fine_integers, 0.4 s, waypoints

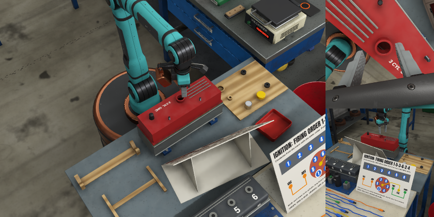R 503 -51 245, 0 0 -100, 83 -56 0, 51. Camera 1324 -681 1553, -49 31 -81, 61 79 -7
50265,-5124,24457,-27680,-14794,-11,5143

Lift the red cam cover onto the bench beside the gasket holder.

49838,-6599,22688,-29332,-11381,51,5143
